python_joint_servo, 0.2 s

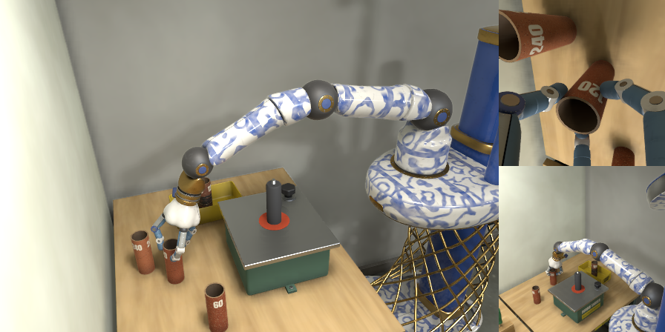R joints 6 71 9 44 -12 45 -146, 790 -37 841, 37 -2 -93, -78 53 -32, 40, tips 0 -26 146, 26 15 146, -25 15 146. Torso joints 537. Base. Camera 878 802 1551, -30 -81 -50, -93 37 -4
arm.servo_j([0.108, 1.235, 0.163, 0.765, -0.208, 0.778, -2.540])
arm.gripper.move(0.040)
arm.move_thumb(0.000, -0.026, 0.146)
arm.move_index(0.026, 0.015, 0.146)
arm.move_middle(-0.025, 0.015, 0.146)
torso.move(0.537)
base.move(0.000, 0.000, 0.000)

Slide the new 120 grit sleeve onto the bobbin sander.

arm.gripper.move(0.024)
arm.move_thumb(0.000, -0.012, 0.141)
arm.move_index(0.009, 0.005, 0.139)
arm.move_middle(-0.008, 0.004, 0.138)
